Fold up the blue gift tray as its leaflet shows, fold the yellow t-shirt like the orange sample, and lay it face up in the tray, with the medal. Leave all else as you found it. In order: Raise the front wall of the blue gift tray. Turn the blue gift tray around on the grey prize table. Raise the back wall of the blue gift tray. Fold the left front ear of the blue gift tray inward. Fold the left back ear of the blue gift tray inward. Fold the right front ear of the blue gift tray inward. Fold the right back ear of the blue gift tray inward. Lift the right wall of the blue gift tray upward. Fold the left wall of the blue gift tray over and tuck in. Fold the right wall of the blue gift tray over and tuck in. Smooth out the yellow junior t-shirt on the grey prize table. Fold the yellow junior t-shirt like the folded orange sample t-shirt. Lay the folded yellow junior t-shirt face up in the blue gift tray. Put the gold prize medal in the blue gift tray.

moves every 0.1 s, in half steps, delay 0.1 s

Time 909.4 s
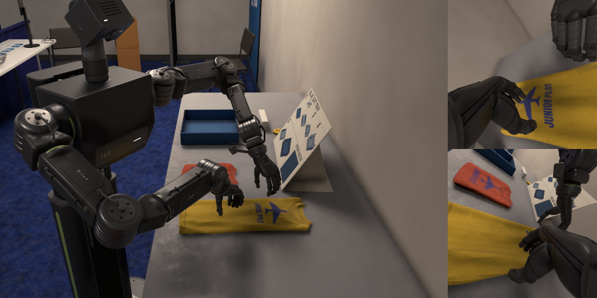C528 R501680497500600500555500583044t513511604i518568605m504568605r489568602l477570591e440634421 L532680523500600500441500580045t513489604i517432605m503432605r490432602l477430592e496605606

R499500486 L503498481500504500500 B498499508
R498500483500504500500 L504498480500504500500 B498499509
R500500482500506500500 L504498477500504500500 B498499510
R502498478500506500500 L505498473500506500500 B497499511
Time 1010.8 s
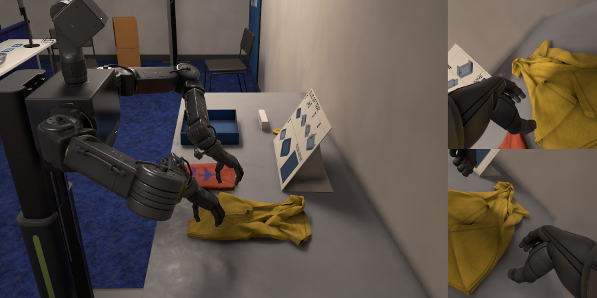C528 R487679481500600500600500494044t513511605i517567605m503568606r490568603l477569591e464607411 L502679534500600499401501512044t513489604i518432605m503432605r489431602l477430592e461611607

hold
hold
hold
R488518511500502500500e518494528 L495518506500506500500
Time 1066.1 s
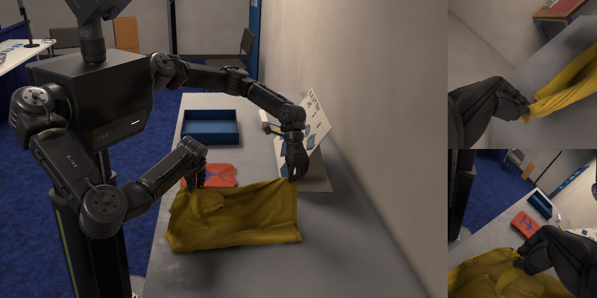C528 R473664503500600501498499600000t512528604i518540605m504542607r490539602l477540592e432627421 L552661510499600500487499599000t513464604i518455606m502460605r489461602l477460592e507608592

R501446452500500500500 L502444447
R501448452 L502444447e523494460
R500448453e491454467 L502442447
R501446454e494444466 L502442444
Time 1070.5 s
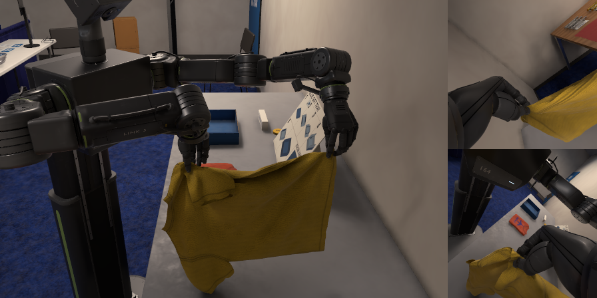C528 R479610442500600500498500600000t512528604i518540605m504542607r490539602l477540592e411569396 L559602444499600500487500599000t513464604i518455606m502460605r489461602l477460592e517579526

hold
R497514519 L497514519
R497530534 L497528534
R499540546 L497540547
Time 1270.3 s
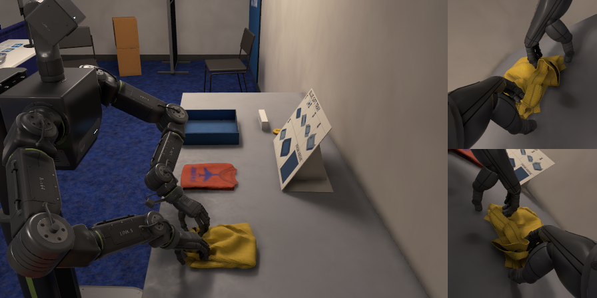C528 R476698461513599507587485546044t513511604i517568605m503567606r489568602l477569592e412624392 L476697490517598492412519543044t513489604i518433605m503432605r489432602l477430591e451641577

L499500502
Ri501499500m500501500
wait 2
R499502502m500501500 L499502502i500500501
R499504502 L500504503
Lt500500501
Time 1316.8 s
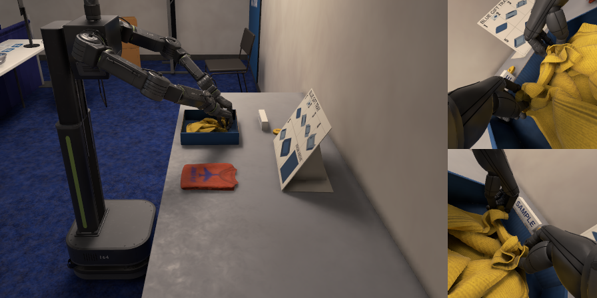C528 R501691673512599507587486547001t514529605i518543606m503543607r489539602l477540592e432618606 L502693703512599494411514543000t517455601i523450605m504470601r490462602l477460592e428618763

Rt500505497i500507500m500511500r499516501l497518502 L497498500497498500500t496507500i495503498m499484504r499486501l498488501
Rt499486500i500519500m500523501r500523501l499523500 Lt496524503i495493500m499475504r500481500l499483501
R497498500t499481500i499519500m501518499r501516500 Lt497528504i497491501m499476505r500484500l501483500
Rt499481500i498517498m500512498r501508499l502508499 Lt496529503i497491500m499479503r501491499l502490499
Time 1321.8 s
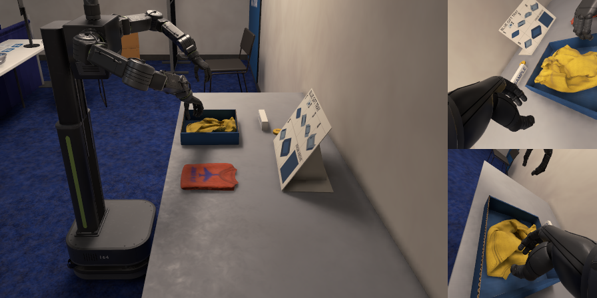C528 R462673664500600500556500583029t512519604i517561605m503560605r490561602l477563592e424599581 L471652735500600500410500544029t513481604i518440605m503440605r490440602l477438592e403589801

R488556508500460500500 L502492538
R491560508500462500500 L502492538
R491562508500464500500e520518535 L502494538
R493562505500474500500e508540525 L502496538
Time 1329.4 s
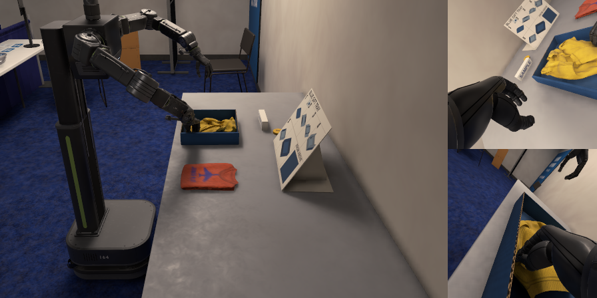C528 R460697667503599510524490597000t510541601i517533602m503542605r490538603l477540592e425612587 L472651749500600500410500544029t513481604i518440605m503440605r490440602l477438592e395589805

R499478502499504502500
R500466503497506500500
R502460504497506500500
R501458506496506502500
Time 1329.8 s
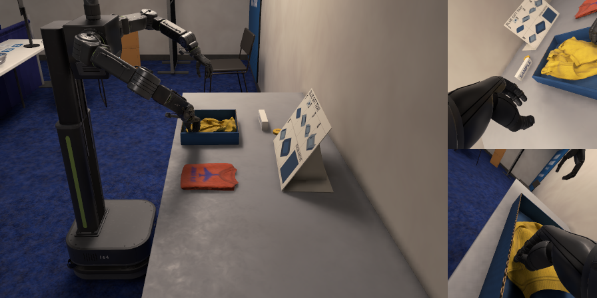C528 R460694667503600509526491596000t510541601i517533602m503542606r490538603l477540592e426609587 L473651749500600500410500544029t513481604i518440605m503440605r490440602l477438592e395589805

R502460507496506502500
R505460509496508502500
R508462512493510502500t506521488i499493496m501491495r500504500l499502500e512478510
R510462513493510502500l500504500e512476510
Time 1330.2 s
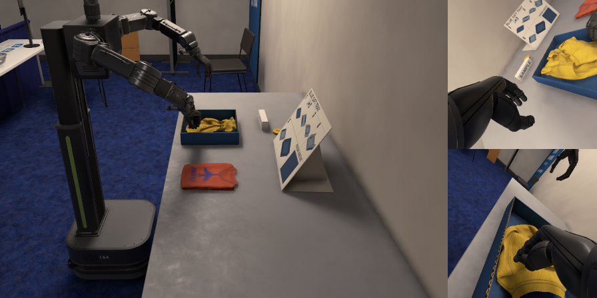C528 R461687668502600506530494595000t510541601i517533602m504542606r490538603l477540592e428604587 L473651749500600500410500544029t513481604i518440605m503440605r490440602l477438592e395589805

R508464515493510502500t506523486i499491495m500490494
R508464515493510502500t506521488i499491495m498489494l500502500
R510466516493510502500t504513493i500495498m497492496
R512468517496510502500t503505497i501500500m498494497
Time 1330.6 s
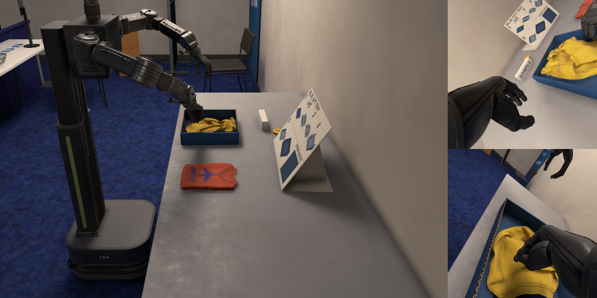C528 R463681670500600502536498593000t509541601i517534602m503544606r490542603l477544592e429600588 L473651749500600500410500544029t513481604i518440605m503440605r490440602l477438592e395589805

R515470520499510502500t503497501i503505502m501497499
R516472521500510500500t504496501i504505502m501498499
R518474523500510500500t502497501
R516474524501510498500
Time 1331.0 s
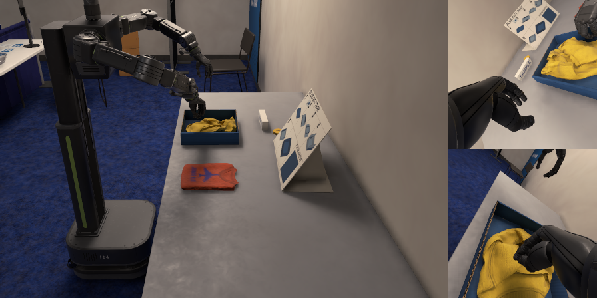C528 R466676674499600500542500591000t510539601i518537603m503544606r490542603l477544592e431598591 L473651749500600500410500544029t513481604i518440605m503440605r490440602l477438592e395589805

R518474523500510500500
R518476523500510500500
R519476524500508500500
R518482525501508498500i502503501
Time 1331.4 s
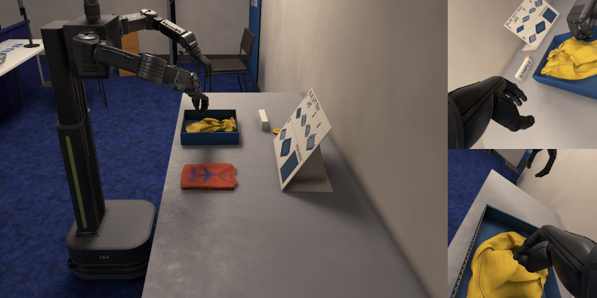C528 R470671679499600500548500588000t510539601i519537603m503544606r490542603l477544592e433597595 L473651749500600500410500544029t513481604i518440605m503440605r490440602l477438592e395589805

R521484525501508498500t501497500
R522486526500508500500
R522488526500508500500i501503502
R523488529500510500500t500498501
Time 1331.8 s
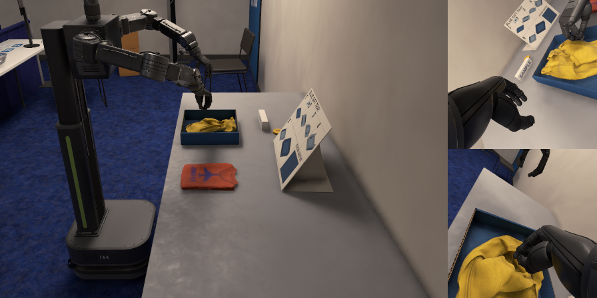C528 R474669683499600500551500586000t510538601i520539604m503544606r490542603l477544592e435597598 L473651749500600500410500544029t513481604i518440605m503440605r490440602l477438592e395589805

R521488525501510498500m500498500
R514490517t500499501
Rm500498499
Ri499499500
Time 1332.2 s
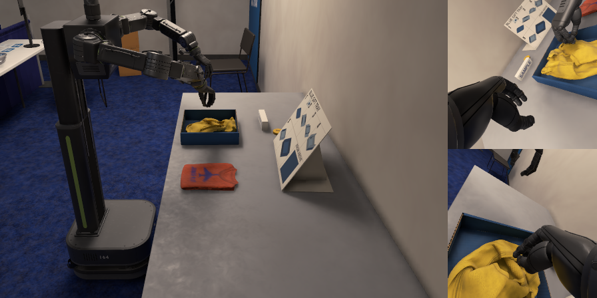C528 R477668687499600501555500583000t510538601i521540605m503543606r490542603l477544592e437597603 L473651749500600500410500544029t513481604i518440605m503440605r490440602l477438592e395589805

hold
hold
hold
R483510486501490498500
R471520473505482497500t500492502i501506502m500506501r499507501l498507502
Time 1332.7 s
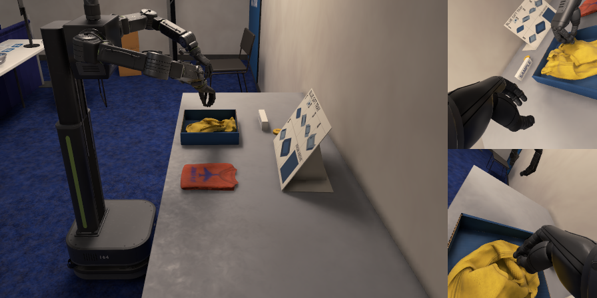C528 R477667688500600501556500583000t510538601i520540605m503542606r490542603l477544592e437597603 L473651749500600500410500544029t513481604i518440605m503440605r490440602l477438592e395589805

R461528462507474495500t500478503i502519504m500517502r499518501l499515502e484504463
R458530460508474496500t500470502i501530502m499526502r500527500l500528500
R458530460508472496500t500476500i499525499m501524499r501520499
R457532461508472496500t501486499i499515498l501513498
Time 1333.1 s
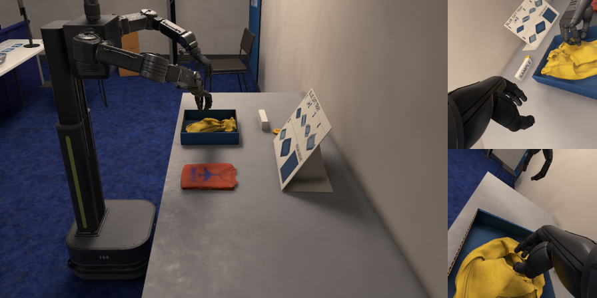C528 R471672682502600505543495590035t510515604i521562609m502563608r489564604l476566594e433598595 L472651749500600500410500544029t513481604i518440605m503440605r490440602l477438592e395589805

R460536464508470496500i498510498m501506498r500506499l501505498
R463542467508468496500t501498500i498504498m500502499
R467544468510468498500t501500501
R470546467510468498500i499499499l500501500
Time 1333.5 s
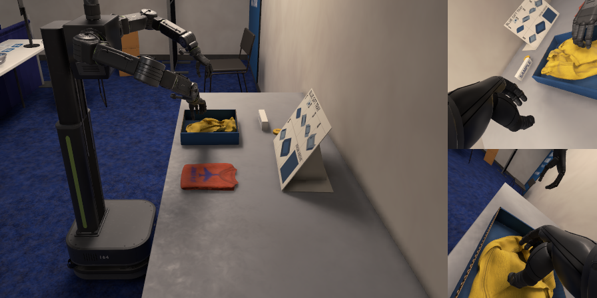C528 R466678676503600509528490596055t511506603i519574607m503572606r489572602l477574592e431600591 L473651749500600500410500544029t513481604i518440605m503440605r490440602l477438592e395589805

R472546469511468499500t501500501r500501500
R473548473510470498500
R483552480507478498500
R491554490
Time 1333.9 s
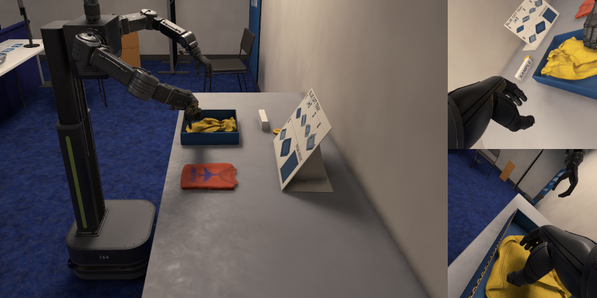C528 R461687671501599516508484598055t512506605i518573606m503573606r489573602l477575592e423615586 L472651749500600500410500544029t513481604i518440605m503440605r490440602l477438592e395589805

R495540496
R496522499500500500500
hold
hold
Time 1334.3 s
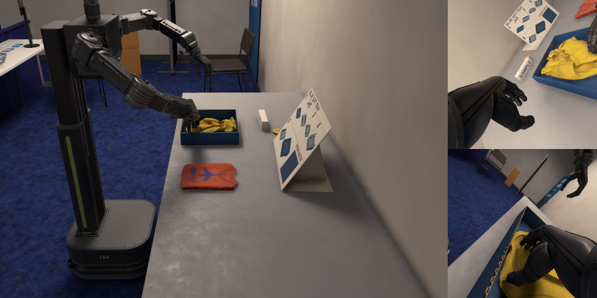C528 R460694670501599517505483598055t512506605i518573606m503573606r489573602l477575592e422619587 L473651749500600500410500544029t513481604i518440605m503440605r490440602l477438592e395589805

R498498499
hold
R500502500
R500504500
R497508500
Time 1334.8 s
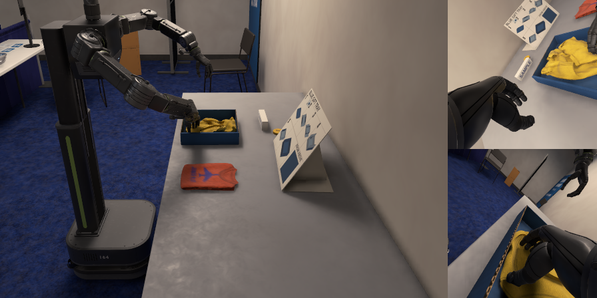C528 R460694670501599517505483598055t512506605i518573606m503573606r489573602l477575592e422619588 L473651749500600500410500544029t513481604i518440605m503440605r490440602l477438592e395589805

R497508500
R497510500
R498508499
R498510499
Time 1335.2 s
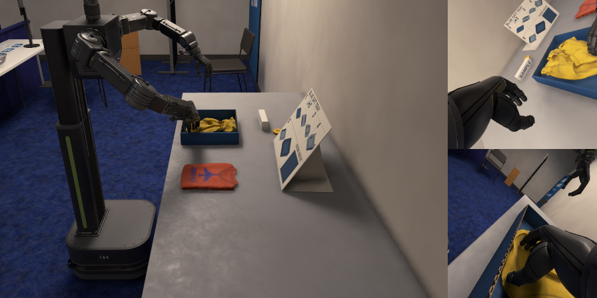C528 R460696670501599517505483598055t512506605i518573606m503573606r489573602l477575592e422620588 L473651749500600500410500544029t513481604i518440605m503440605r490440602l477438592e395589805

R498510499e503502505
R498512499
R498498499
hold
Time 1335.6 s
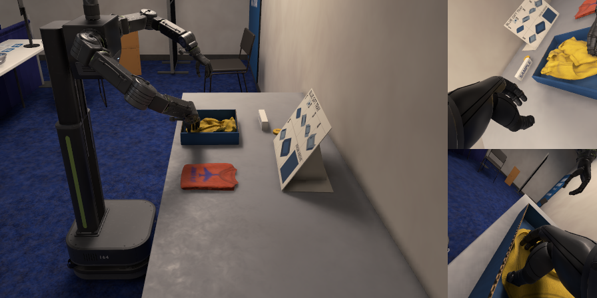C528 R460696670501599516505484599054t513506605i518573606m503573606r489573602l477575592e422620589 L472651749500600500410500544029t513481604i518440605m503440605r490440602l477438592e395589805

hold
hold
hold
hold
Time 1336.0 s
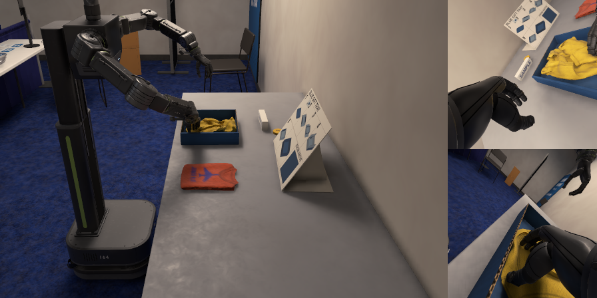C528 R460696670501599517505483598054t513506605i518573606m503573606r489573602l477575592e422620588 L473651749500600500410500544029t513481604i518440605m503440605r490440602l477438592e395589805

hold
R497506500489500501500e509494510
R496512502480500502500
R496512502482500500500
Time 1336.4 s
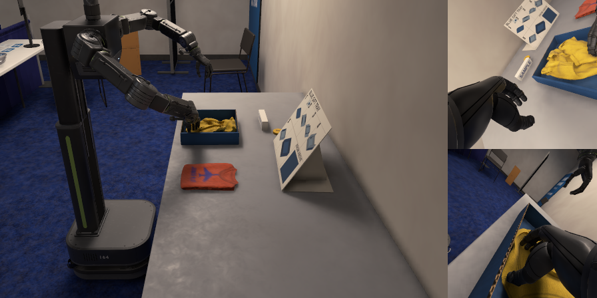C528 R460697670500599512505488599054t512507605i518573606m503573606r489573602l477575592e424618590 L472651749500600500410500544029t513481604i518440605m503440605r490440602l477438592e395589805

R497508500
hold
Rt501499500
hold
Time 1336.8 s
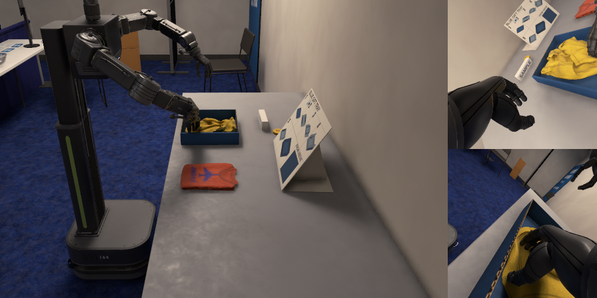C528 R460697670501600507505493600054t512507605i518573606m503573606r489573602l477575592e425617591 L472651749500600500410500544029t513481604i518440605m503440605r490440602l477438592e395589805

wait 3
Rr500499500
Rt500504500i500496500m500495500r500495500l500495500
R497506497t500505500
Ri500496500m500495500r500495500l500496500
Rt500505500i500495500m500495500r500495500l500496500
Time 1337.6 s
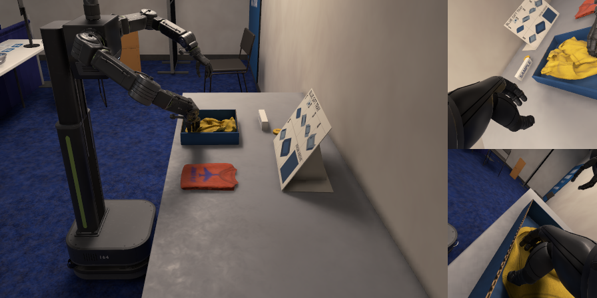C528 R460697670501600507505493600049t512508604i518570606m503569606r489569602l477570592e425617591 L472651749500600500410500544029t513481604i518440605m503440605r490440602l477438592e395589805

Ri500495500m500495500r500495500l500495500
Rt501505500i500495500m500494500r500495500
Ri500495500m500494500r500495500l500496500
Ri500494500m500494500r500495500l500496500
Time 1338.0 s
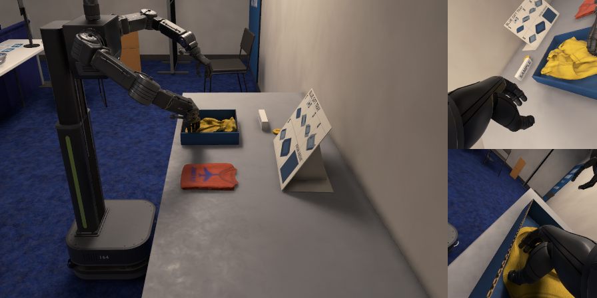C528 R460697670501600507505493600042t512509604i518564606m503563606r489564602l477565592e425617591 L472651749500600500410500544029t513481604i518440605m503440605r490440602l477438592e395589805

R497504500t500506501i500494500m500494500r500495500l500495500
Rt500506500i500494499m500494499r500495500l500495500
Rt500501500i500494500m500494500r500495500l500495500
Ri500494500m500494500r500495500l500495500
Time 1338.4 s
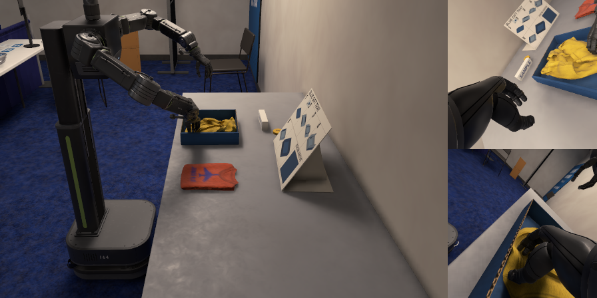C528 R460697670501600507505493600036t512510605i518558605m503557606r489558602l477560592e425617591 L472651749500600500410500544029t513481604i518440605m503440605r490440602l477438592e395589805

Rm500495500r500495500l500495500
Ri500494499m500494499r500495500l500495500
Ri500494499m500494499r500495500l500495500
Ri500495500m500495500r500494500l500495500
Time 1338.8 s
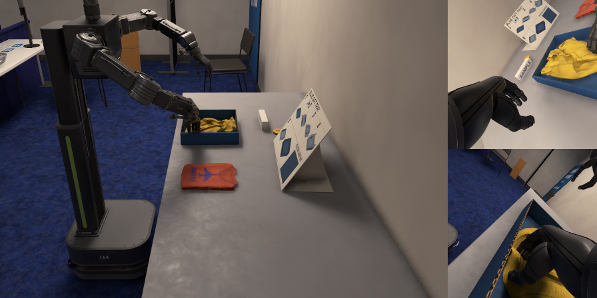C528 R460697670501600507505493600030t512509604i518552605m503551605r489552602l477554592e425617591 L472651749500600500410500544029t513481604i518440605m503440605r490440602l477438592e395589805

Ri500496500m500495500r500494500l500495500
Ri500495500m500495500r500494500l500495500
Ri500494500m500495500r500494500l500495500
Rm500495500r500494500l500495500
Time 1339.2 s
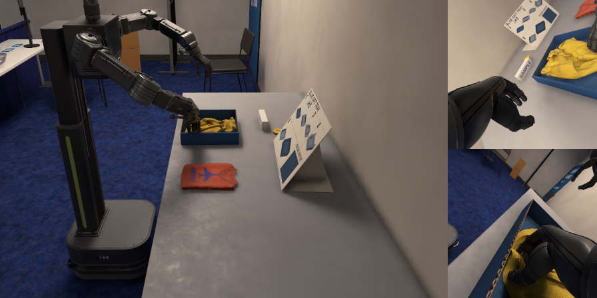C528 R460697670501600507505493600024t512509604i518547605m503545605r489545603l477548592e425617591 L472651749500600500410500544029t513481604i518440605m503440605r490440602l477438592e395589805

Ri499494499m500494500r500495499l500494500
Rt501513499m500498498
Rt502529495i498488495m501494497
Rt504542486i498481490m501491494
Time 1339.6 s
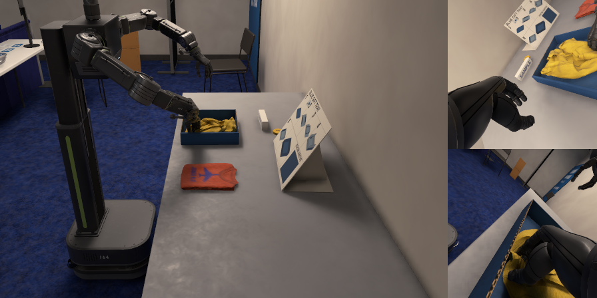C528 R460697670501600507505493600015t512512604i517541605m503539605r489539602l477541592e425617591 L472651749500600500410500544029t513481604i518440605m503440605r490440602l477438592e395589805

Rt505540483i499480489m501489495
R497504497t505537483i499481489
hold
Rt506538482
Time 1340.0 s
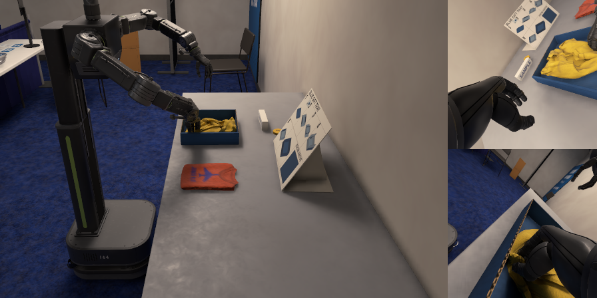C528 R460697670501600507505493600002t512522604i517537603m504537604r489539602l477540592e425617591 L473651749500600500410500544029t513481604i518440605m503440605r490440602l477438592e395589805

Rt506539481
R497506495
Rm501490494
hold
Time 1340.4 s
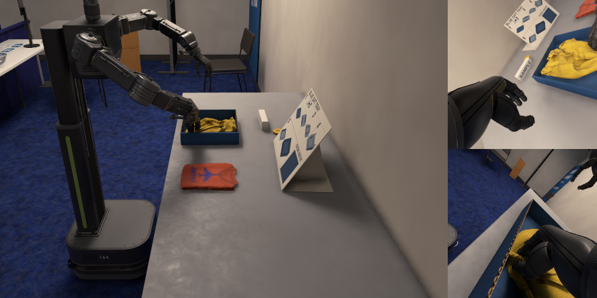C528 R460697670501600507505493600002t512523604i518538604m504537605r489539602l477540592e425617591 L472651749500600500410500544029t513481604i518440605m503440605r490440602l477438592e395589805

R497506495
hold
R497508495
R495508493
R496508492
hold
R496508492
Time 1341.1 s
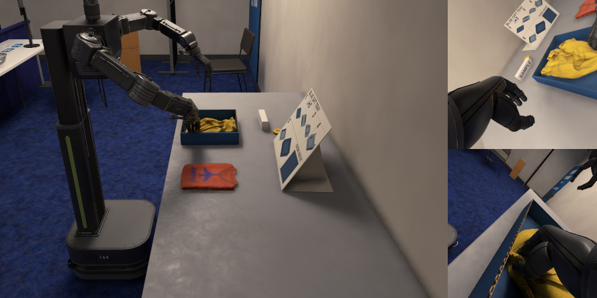C528 R460697669501600508505492600002t512523604i518538604m504537605r489539602l477540592e425617590 L472651749500600500410500544029t513481604i518440605m503440605r490440602l477438592e395589805

hold
R496508492
hold
hold
hold
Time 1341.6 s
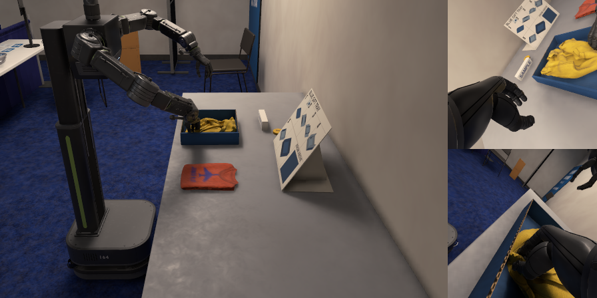C528 R460697669501600508505492600002t512523604i518538604m504538605r489539602l477540592e424617590 L472651749500600500410500544029t513481604i518440605m503440605r490440602l477438592e395589805

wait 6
R497500495499502502500
R498490496
R498482499497504503500
R499474502496504502500
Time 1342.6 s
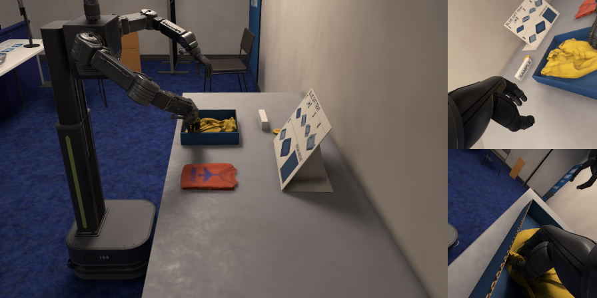C528 R460696669500600507506493600002t512524604i518538604m503538605r489539602l477540592e425616589 L473651749500600500410500544029t513481604i518440605m503440605r490440602l477438592e395589805

R500472503497504500500e511470499
R500472503497504500500
R502472504497506500500
R505472507497506500500
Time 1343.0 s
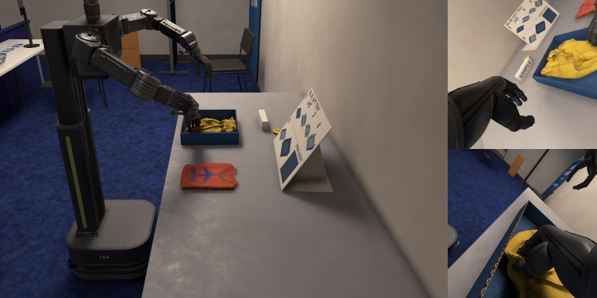C528 R460692669500600505508495600002t512524604i518538604m503538605r489539602l477540592e426612589 L473651749500600500410500544029t513481604i518440605m503440605r490440602l477438592e395588805

R505472507499506502500
R505474507499508502500
R505474507500508500500
R502474507498508499500
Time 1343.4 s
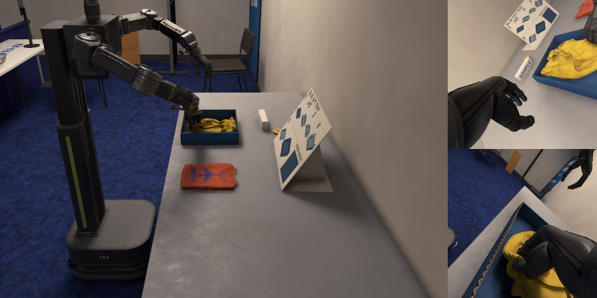C528 R462687670500600504513496599002t512524604i518538604m503538605r489539602l477540592e428608589 L473651749500600500410500544029t513481604i518440605m503440605r490440602l477438592e395588805

R502482504
hold
hold
R498498499
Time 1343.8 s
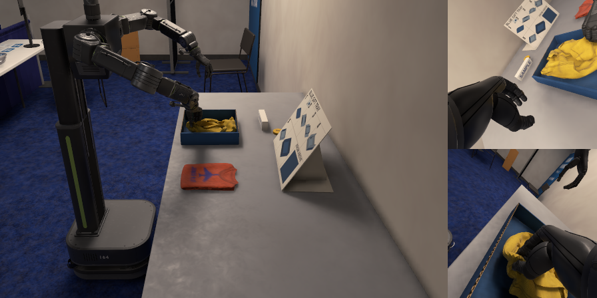C528 R462685671500600503515497599002t512524604i518538604m503538605r489539602l477540592e429605590 L473651749500600500410500544029t513481604i518440605m503440605r490440602l477438592e395588805

hold
R498496499
R503490505499504502500
R508480512497508500500
R513474516497512500500
R512472517497512500500
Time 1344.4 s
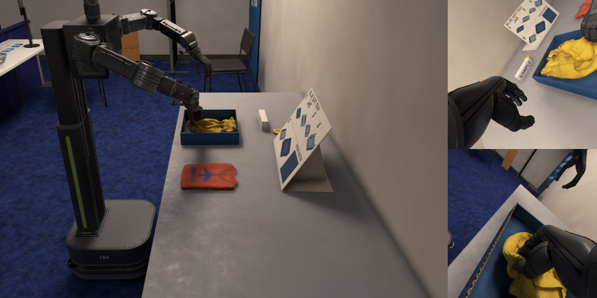C528 R463683672500600503517497598002t512524604i518538604m503538605r489539602l477540592e430604590 L473651749500600500410500544029t513481604i518440605m503440605r490440602l477438592e395588805

R512470517497512500500e517470520
R512472517497512500500e516470518
R514472517497514500500e515478520
R516474518498514499500e512484517
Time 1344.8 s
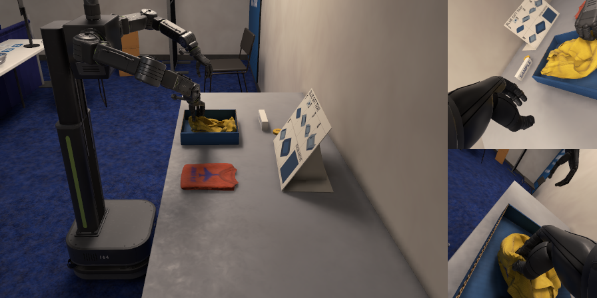C528 R465679675500600501524499597002t512524604i518538604m503538605r489539602l477540592e432599593 L473651749500600500410500544029t513481604i518440605m503440605r490440602l477438592e395589805

R517478520498514499500e512488520
R519482521498512499500e514488524
R519484524500512500500
R521484522500512500500
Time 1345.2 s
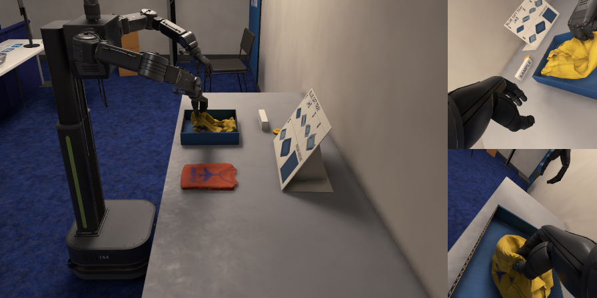C528 R469675679500600500532500595002t511524604i518538604m503538605r489539602l477540592e434597596 L473651749500600500410500544029t513481604i518440605m503440605r490440602l477438592e395588805

R521484522500514500500
R521484522501514498500
R522484524501514498500
R521486522501512498500
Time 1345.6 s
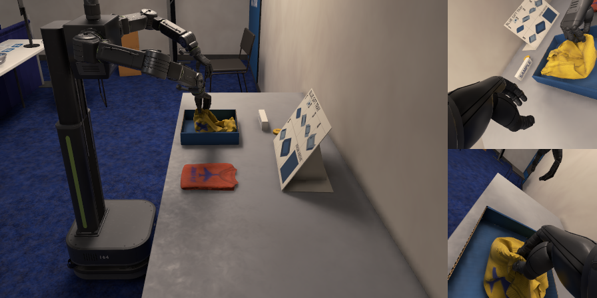C528 R473672683499600500540500591002t511524604i518538604m503538605r489539602l477540592e436595601 L473651749500600500410500544029t513481604i518440605m503440605r490440602l477438592e395588805

R513490513500508500500
hold
R500496500
hold
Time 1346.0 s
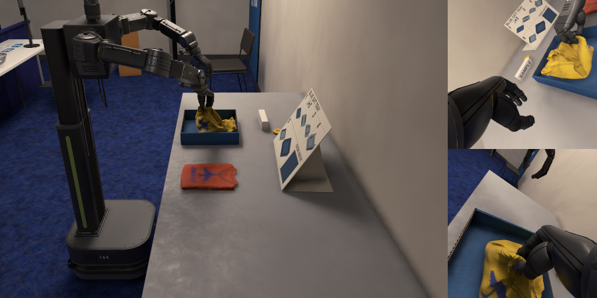C528 R476671686499600500545500590002t511524604i518538604m503538605r489539602l477540592e437595603 L473651749500600500410500544029t513481604i518440605m503440605r490440602l477438592e395588805

hold
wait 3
R505502507500510500500
R514504517500520500500
R521504525501526498500
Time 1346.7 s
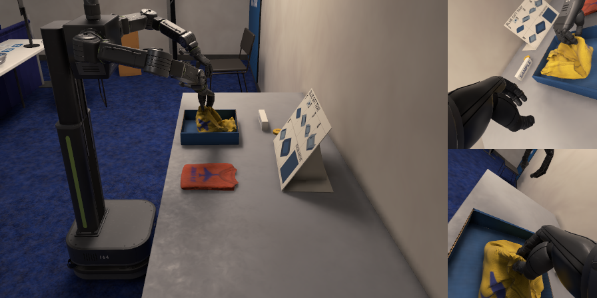C528 R476671687499600500547500588002t511524604i518538604m503538605r489539602l477540592e437595604 L473651749500600500410500544029t513481604i518440605m503440605r490440602l477438592e395588805

R523504529500528497500
R521504528500528497500
R521504528500528497500t507538481
R522506526501526498500
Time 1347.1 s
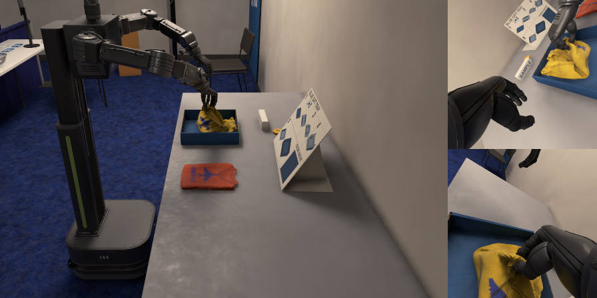C528 R481672692500600500561500579002t510524604i518538604m503538605r489539602l477540592e439598609 L473651749500600500410500544029t513481604i518440605m503440605r490440602l477438592e395588805

R524506525501526498500
R522510524500526500500
R523512522500526500500
R523516519500526497500
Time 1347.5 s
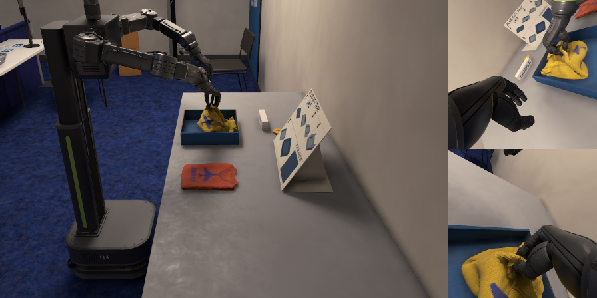C528 R485673697500600500573500569002t510524604i518538604m503538606r489539602l477540592e440601615 L473651749500600500410500544029t513481604i518440605m503440605r490440602l477438592e395588805

R523518519500526497500
R522516521500526497500e501516545
R522516521501524498500
R523518519501524498500
